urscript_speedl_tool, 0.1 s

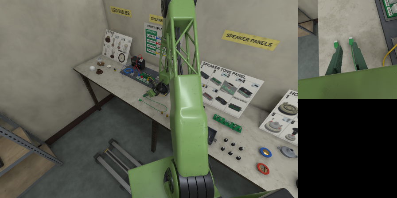R -25 731 727, -57 73 38, 55 -1 83, 29. Base. Camera 785, 0 74 68, 100 0 0

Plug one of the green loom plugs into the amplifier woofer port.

speedl(in_tool([0.000, 0.022, 0.071, -0.13, 0.32, 0.13]), a=5)
rq_move(184)
set_base([0.000, 0.000, 0.00])
